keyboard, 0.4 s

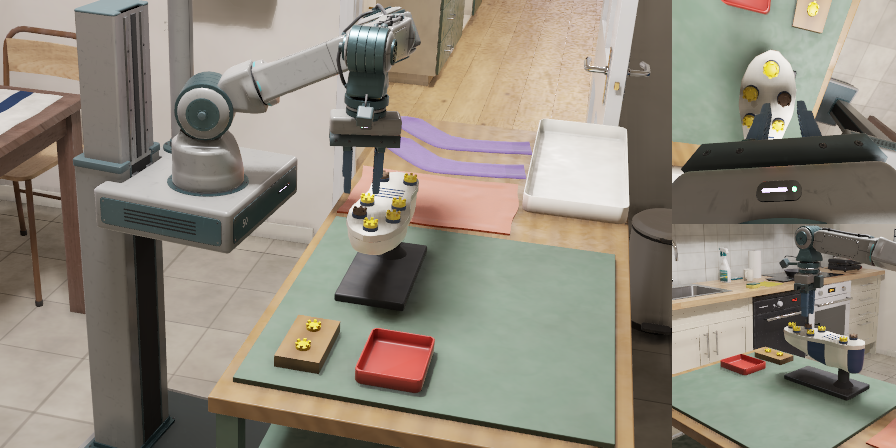R 65 613 1513, -1 100 -1, -100 -1 -3, 35. Base. Camera 1712, 2 41 91, 100 -4 0

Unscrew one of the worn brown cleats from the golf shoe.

> d1 e2
